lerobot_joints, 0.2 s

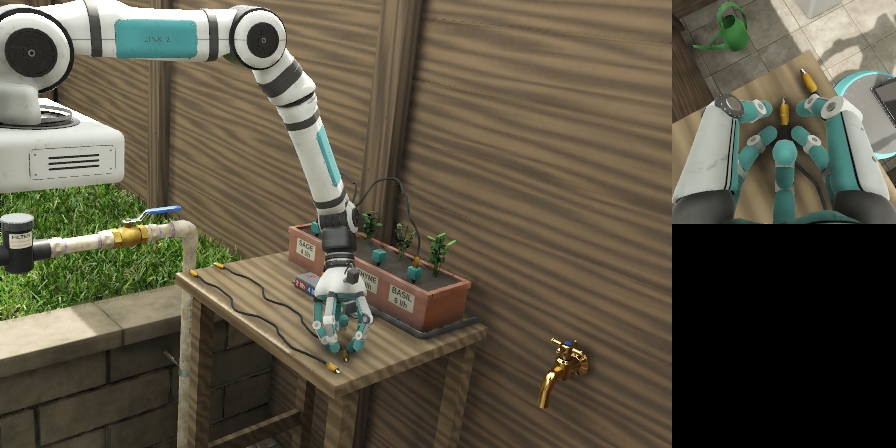R joints 11 77 76 -44 48 -71, 552 -226 816, -27 -48 -84, -18 88 -45, 34, tips 0 -37 146, 35 -11 147, 12 12 147, 13 -17 93, -15 -7 147. Torso joints 865. Camera -270 -1042 1432, 65 69 -31, 75 -66 10
{"j1.pos": 10.8, "j2.pos": 77.4, "j3.pos": 75.9, "j4.pos": -44.4, "j5.pos": 48.0, "j6.pos": -70.6, "grip.pos": 21, "thumb_x.pos": 0.0, "thumb_y.pos": -36.6, "thumb_z.pos": 146.5, "index_x.pos": 34.8, "index_y.pos": -10.9, "index_z.pos": 147.1, "middle_x.pos": 11.6, "middle_y.pos": 12.3, "middle_z.pos": 146.8, "ring_x.pos": 12.8, "ring_y.pos": -16.6, "ring_z.pos": 93.3, "little_x.pos": -15.2, "little_y.pos": -7.1, "little_z.pos": 146.8, "t1.pos": 865.0}

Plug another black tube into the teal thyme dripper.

{"j1.pos": 11.0, "j2.pos": 78.0, "j3.pos": 75.6, "j4.pos": -44.6, "j5.pos": 47.8, "j6.pos": -70.6, "grip.pos": 17, "thumb_x.pos": 0.0, "thumb_y.pos": -36.1, "thumb_z.pos": 146.4, "index_x.pos": 34.9, "index_y.pos": -11.1, "index_z.pos": 147.0, "middle_x.pos": -3.4, "middle_y.pos": 2.8, "middle_z.pos": 139.8, "ring_x.pos": 12.6, "ring_y.pos": -17.1, "ring_z.pos": 94.0, "little_x.pos": -2.2, "little_y.pos": 3.4, "little_z.pos": 139.8, "t1.pos": 864.3}
